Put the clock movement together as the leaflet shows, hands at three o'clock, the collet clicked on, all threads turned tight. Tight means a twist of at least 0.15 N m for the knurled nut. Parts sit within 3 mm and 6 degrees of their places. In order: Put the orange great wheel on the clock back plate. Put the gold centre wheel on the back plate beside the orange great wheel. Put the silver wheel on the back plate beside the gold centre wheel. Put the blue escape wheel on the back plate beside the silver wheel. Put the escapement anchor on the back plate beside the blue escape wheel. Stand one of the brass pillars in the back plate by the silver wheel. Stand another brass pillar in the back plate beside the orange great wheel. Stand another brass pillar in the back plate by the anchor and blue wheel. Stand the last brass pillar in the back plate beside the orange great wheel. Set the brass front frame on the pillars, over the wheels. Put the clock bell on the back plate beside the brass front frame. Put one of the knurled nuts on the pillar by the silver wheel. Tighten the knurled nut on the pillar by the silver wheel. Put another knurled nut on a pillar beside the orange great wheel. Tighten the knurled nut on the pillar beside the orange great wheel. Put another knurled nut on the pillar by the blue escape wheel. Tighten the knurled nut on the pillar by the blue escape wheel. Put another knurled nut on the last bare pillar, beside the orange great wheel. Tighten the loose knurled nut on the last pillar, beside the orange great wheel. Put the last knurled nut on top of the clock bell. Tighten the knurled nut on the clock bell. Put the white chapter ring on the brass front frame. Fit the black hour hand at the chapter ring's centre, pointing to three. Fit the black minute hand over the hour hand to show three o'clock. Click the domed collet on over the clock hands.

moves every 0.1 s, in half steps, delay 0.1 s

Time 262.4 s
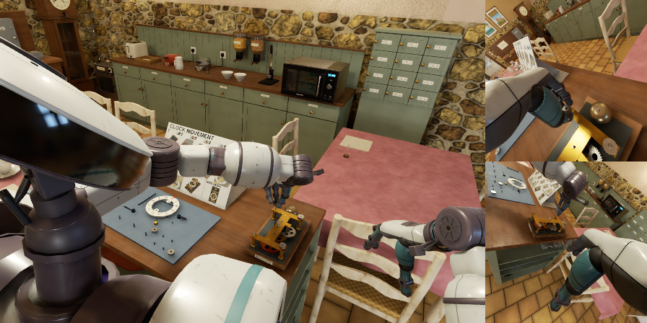C530 R593640376500600500479500598119t521486652i530630654m506630655e596647257 L537674480498600503551503414013t521460654i534428655m508426654e443599425

L501500498
hold
hold
hold
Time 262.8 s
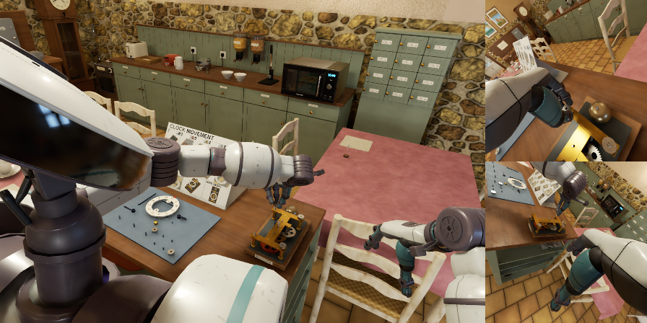C530 R593640376500600500479500598119t521486652i530630654m506630655e596647257 L538674479498600503551503414013t521460654i534428655m508426654e443599425

L498504501
L501508502498500501500
L501512502
L500510500
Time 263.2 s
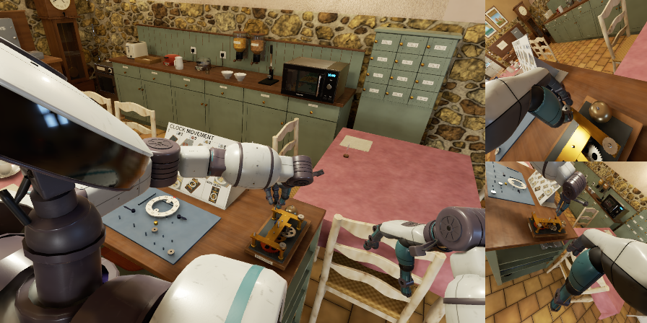C530 R593640376500600500479500598119t521486652i530630654m506630655e596647257 L538676479498600502551502414013t521460654i534428655m508426654e443600425

L500510500
L500510500
L500512500
L500510500
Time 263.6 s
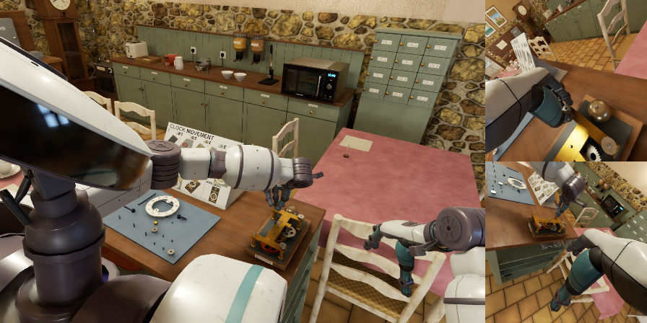C530 R593640376500600500479500598119t521486652i530630654m506630655e596647257 L537678479498600502551502414013t521460654i534428655m508426654e443602425

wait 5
Lt501493499i499504499m500503499
Lt500501500i500501500m500501500
Li500499500m500499500
hold
Lt501500500i500499500m500499500
Lt500501500i500499500m500499500
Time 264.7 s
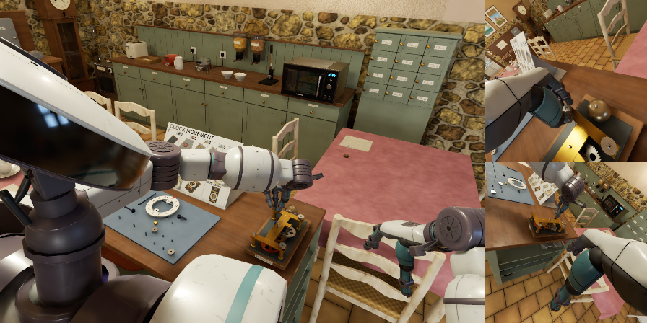C530 R593640376500600500479500598119t521486652i530630654m506630655e596647257 L537679479498600502551503414017t522462654i535426656m508424655e443602424

Lt500505500i500495500m500495500
Lt500508500i500488499m500490500
Li499488499m500488500
Li499493500m500494500
Li499498500m500499500
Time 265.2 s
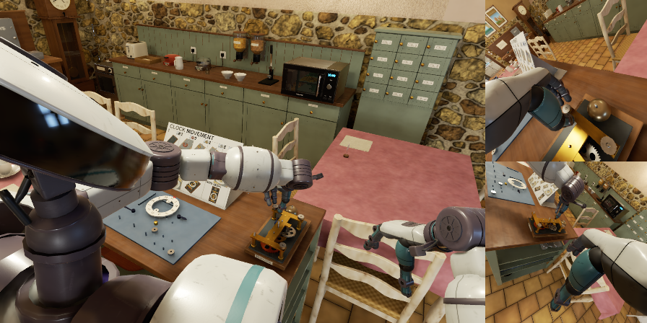C530 R593640376500600500479500598119t521486652i530630654m506630655e596647257 L537679479498600502551503414036t521470654i534414655m509413655e443602424

Lt500500499
L497500505
L491498513502500501500
L479496516
L467498509
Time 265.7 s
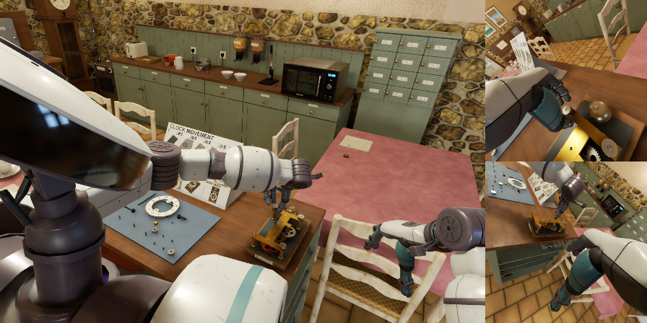C530 R593640376500600500479500598119t521486652i530630654m506630655e596647257 L537678481498600502551503414035t521469653i533414655m508414655e443602425

L462500512
L465500526t499496500e474492511
L481500538t500493500
L501500543t502492500
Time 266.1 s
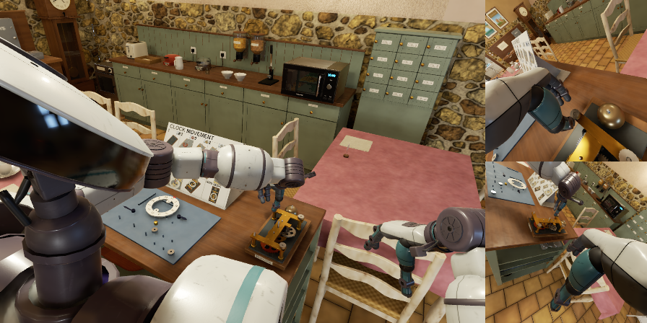C530 R593640376500600500479500598119t521486652i530630654m506630655e596647257 L530678484497600503551504414040t518475653i533414655m508414655e437601427

L523502533t504492500
L539502517t505496500
L542500493t505500500
L533500475t503503500
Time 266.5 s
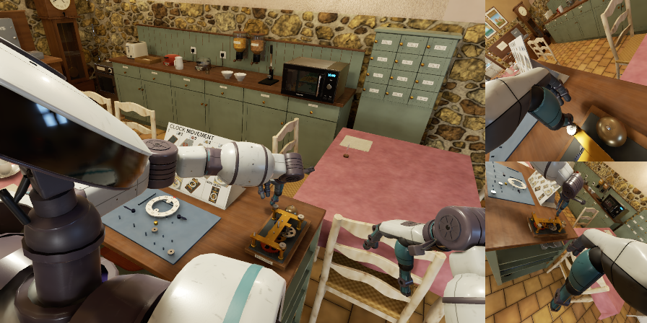C530 R593640376500600500479500598119t521486652i530630654m506630655e597647257 L534678490497600502551503414028t521463653i533414655m508414655e445602424

L515500463t502506501
L498500459t499510501e486496508
L477502467t495511502
L463502483t491510501
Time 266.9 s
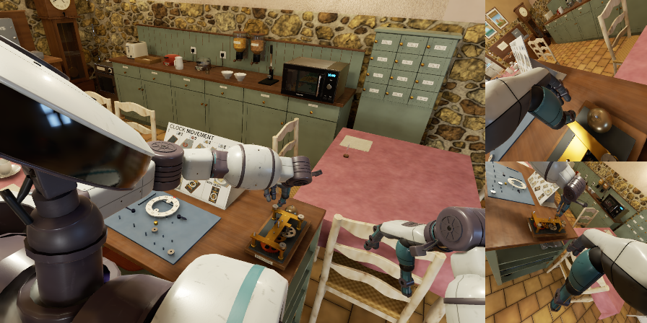C530 R593641376500600500479500598119t521486652i530630654m506630655e596647257 L537678483498600503551504414031t529466653i533414655m508414655e443601425

L458504505t490505500
L465500526t492499499
L483500537t496497499
L502500541t500495500
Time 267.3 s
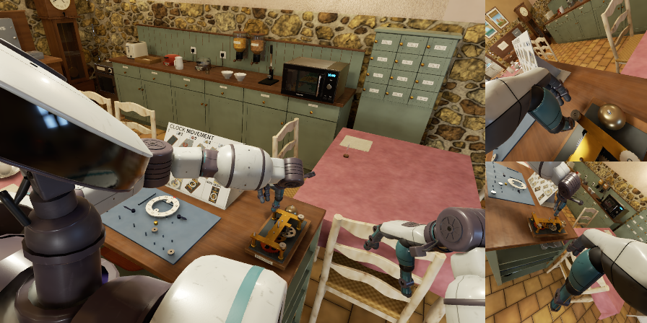C530 R593640376500600500479500598119t521486652i530630654m506630655e596647257 L529678485498600503551504414040t517475653i533414655m508414655e437601427

L524502529t503495500
L538502513t506496501
L542502493t507499501
L537500474t508504501e530496488
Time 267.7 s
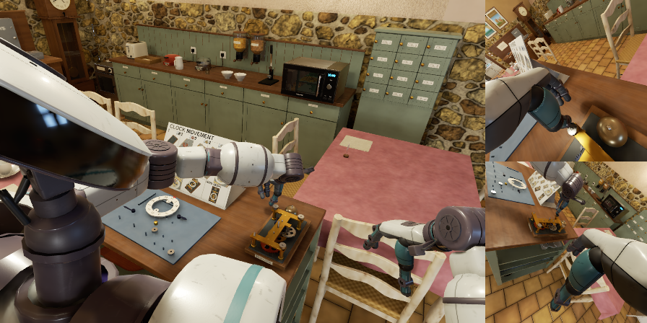C530 R593640376500600500479500598119t521486652i530630654m506630655e597647257 L534678490497600502551503414029t517463652i533414655m508414655e444602424

L521502461t506508502e510496497
L501500456t503514503
L478502464t497514502
L462502481t493512501
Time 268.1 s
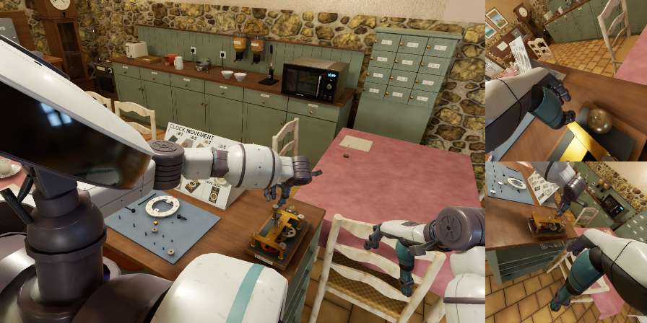C530 R594641376500600500479500598119t521486652i530630654m506630655e596647257 L537678483498600503551504414033t529467653i533414655m508414655e443602425

L459502502t492505500
L465502524t494500500
L482502536t496496500
L502502541t499494499
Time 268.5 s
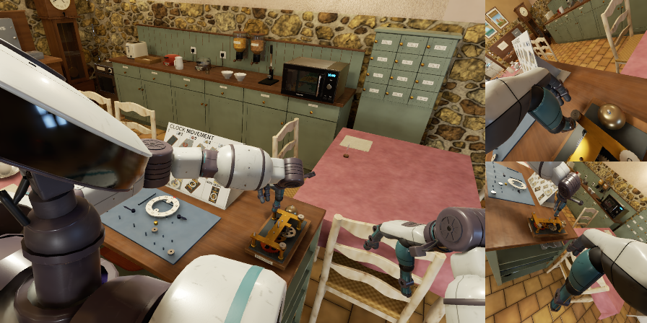C530 R593640376500600500479500598119t521486652i530630654m506630655e596647257 L529678485498600503551504414044t518479654i533414655m508414655e437602427

L523500531t503492499
L539500515t507492499e549494483
L544500495t511495501
L541500475t511501501
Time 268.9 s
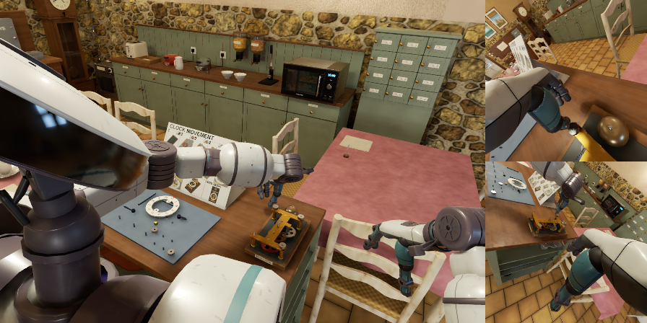C530 R593640376500600500479500598119t521486652i530630654m506630655e597647257 L533678490497600502551503414030t516464651i533414655m508414655e444601424

L521504461t507505502
L499504457t504512503
L490504461t499512502
L496502468498500501500t494511502
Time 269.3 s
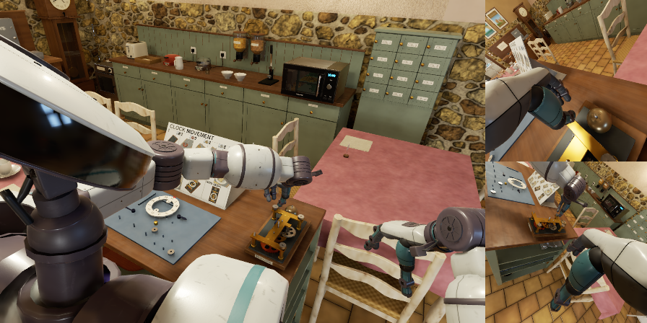C530 R594641376500600500479500598119t521486652i530630654m506630655e596647257 L537678483498600503551504414031t530466653i533414655m508414655e443602425

L505504478t493501500i500504500m501504500
L508506490t496495499i500502500m500502500
L505508497t498485497i500505499m500505498
L502506499t499495500i500502500m500502500
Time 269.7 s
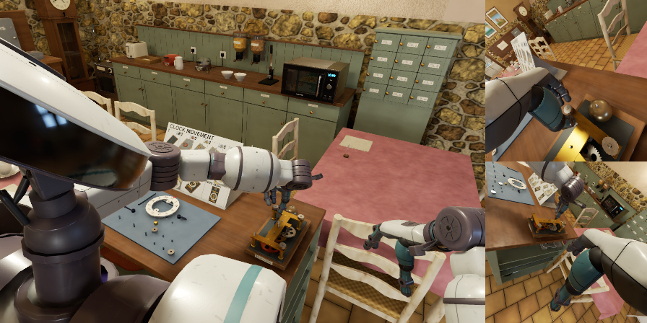C530 R593640376500600500479500598119t521486652i530630654m506630655e596647257 L537679479497600502551503414032t522469653i533417655m509417655e444603424

Lt500495499i500503499m500503499
Lt501490497i499507498m500506498
Lt500502500i500499500m500500501
L500500500i500498501m500498501
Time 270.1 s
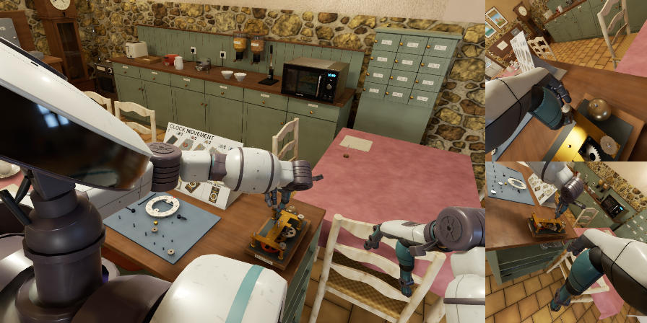C530 R593640376500600500479500598119t521486652i530630654m506630655e596647257 L537680479497600502551503414017t522460652i533423653m509422653e444603424

Lt499507502i501496502
Lt500504501
Lt500502501
Lt500505500i500497499m500496500
Lt500506500
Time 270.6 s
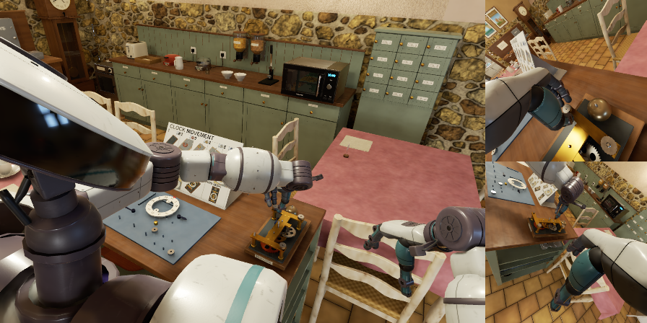C530 R593640376500600500479500598119t521486652i530630654m506630655e596647257 L537679479497600502551503414027t521466653i534418655m509419654e444603424

Li500497500
Lt500501500
L497496505t500499500
L491492515502500499500
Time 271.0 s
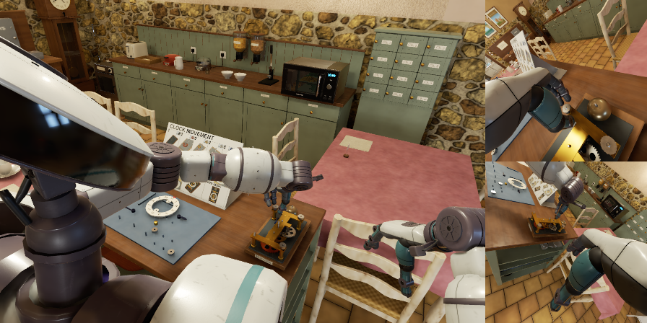C530 R593640376500600500479500598119t521486652i530630654m506630655e596647257 L537679479497600502551503414035t521471653i534415655m509415654e443603424

L480492518t500499500e482488511
L468498510
L464500511
L465500526t499495499
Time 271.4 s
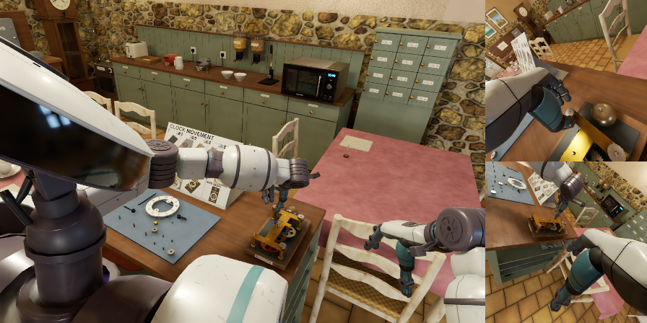C530 R593640376500600500479500598119t521486652i530630654m506630655e597647257 L533678482498600503551504414039t522474654i534415655m509415654e438602427

L479500539t500493499
L499502544t502491499
L523502533t504493500
L539502515t505496500
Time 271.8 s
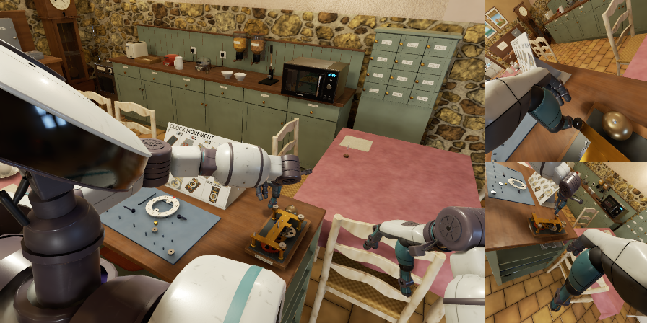C530 R593640376500600500479500598119t521486652i530630654m506630655e597647257 L530678489498600502551503414032t519468653i534415655m509415654e440602426

L542500493t503500500
L532500473t502503500e526496489
L515500463t500506501
L496498460t498510502
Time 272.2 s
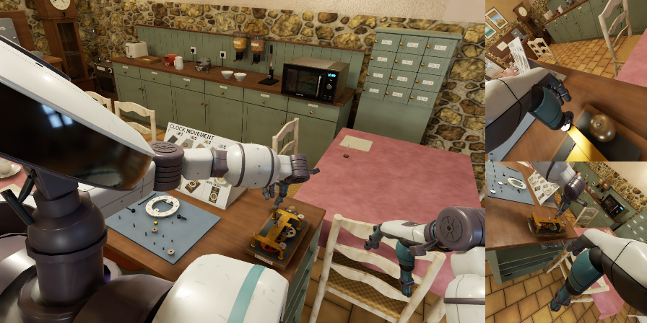C530 R593640376500600500479500598119t521486652i530630654m506630655e597647257 L537678487498600503551504414026t526461652i534415655m509415654e446601424

L489502464t494510502
L496502470498500501500t492509501
L505504480t495501500i500504500m500503500
L506506490t499495499i500502499m500501500
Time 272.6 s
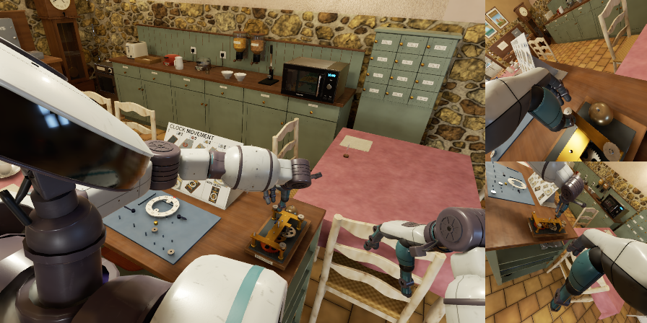C530 R593640376500600500479500598119t521486652i530630654m506630655e596647257 L537678480498600503551503414036t521472654i534415655m509415654e443602425

L501508498t501487498i499505499m500504499
L500506500t500496500i500501500m500502500
Lt500497500i500501500m500502500
Lt501491498i500506499m500505499
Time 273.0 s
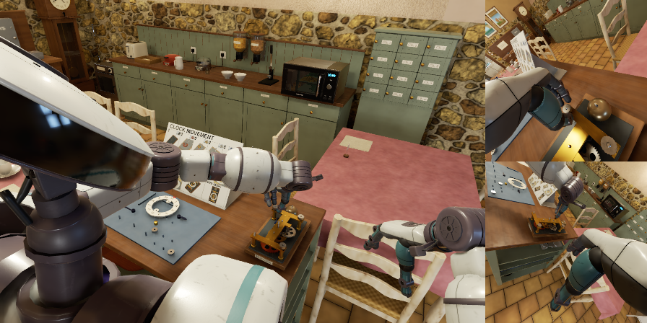C530 R593640376500600500479500598119t521486652i530630654m506630655e597647257 L537679479498600502551503414025t521464653i533419654m509418654e443603424

Lt502482495i499510498m500509497
Lt500503501i500499501m500499501
Lt500507502i500495501
Lt500509502i500494501m500494502
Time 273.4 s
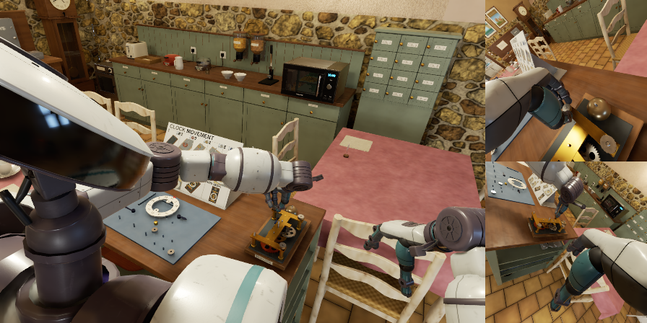C530 R593640376500600500479500598119t521486652i530630654m506630655e597647257 L537679479498600502551503414018t521461652i533422654m509422653e443603424

L500500500499500498500t500505500i500497500
Lt500503500i500499500m500499500
Li500501500
L500500500t500499500m500501500
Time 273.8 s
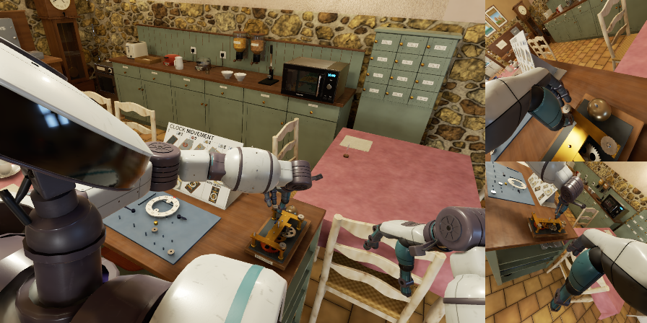C530 R593640376500600500479500598119t521486652i530630654m506630655e596647257 L537679479498600502551503414029t521467653i533418655m509418655e443603425

Lt500498500
L500500500
L502502499501500502500t500498500i500502500m500502500
Lt500495500i500505500m500505500
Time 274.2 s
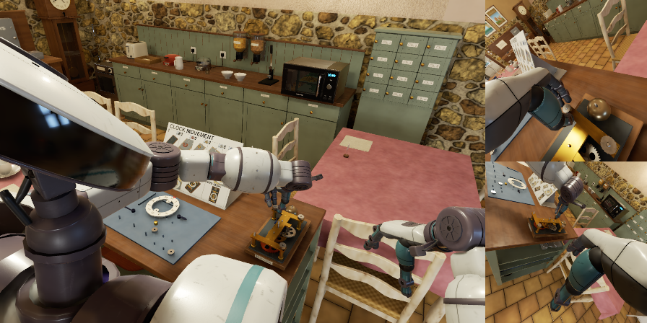C530 R593640376500600500479500598119t521486652i530630654m506630655e597647257 L537679479498600502551503414026t521466653i533419655m509419655e443603424

Li500506500m500505500
Lt501495500i500506500m500505500
L500500500t501494500i500501500m500505500
Lt501493500m500500499
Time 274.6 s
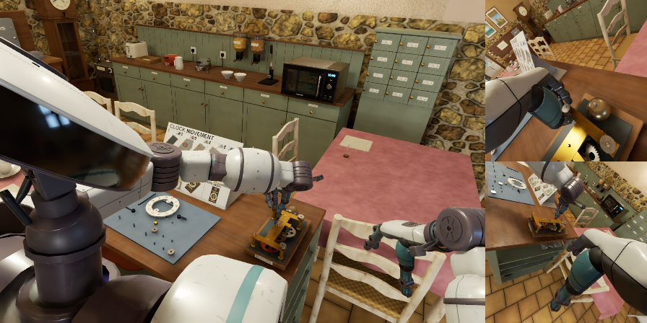C530 R593640376500600500479500598119t521486652i530630654m506630655e597647257 L537680479498600502551503414018t520463654i534424655m509424655e444603424

Lt501493499m500499499
Lt502492499
Lt502492499
hold
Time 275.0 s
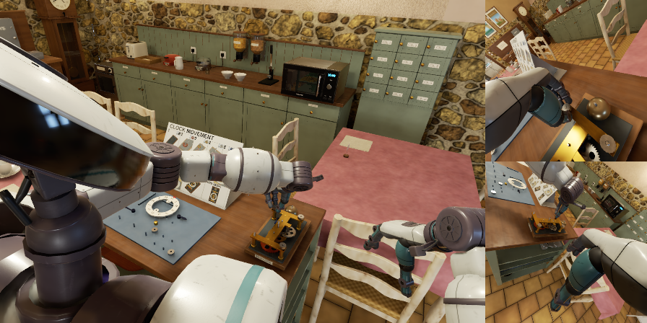C530 R593640376500600500479500598119t521486652i530630654m506630655e597647257 L538680479498600502551503414016t519459654i534423655m509423654e444603424

Lt503493498i499505499m500502499
Lt503486495i499509497m500506497
Lt504478492i498513496m499510496
Lt505476491m499510496
hold
L500498500500506500500t506477492m500508497
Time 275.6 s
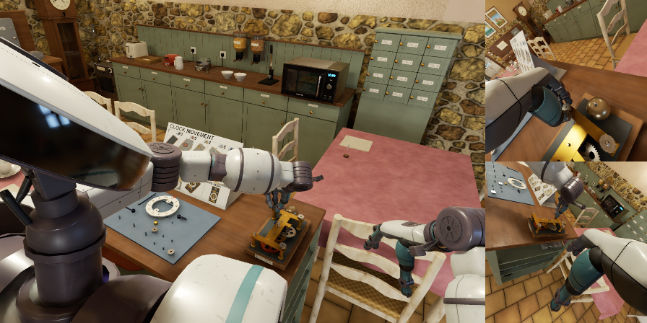C530 R593640376500600500479500598119t521486652i530630654m506630655e597647257 L538680479498600502551503414012t518457653i534425655m508425653e444603424

L498498501500518500500
L499498502500540500500e454484520
L499498502500560500500
L499498502499574498500e414478528
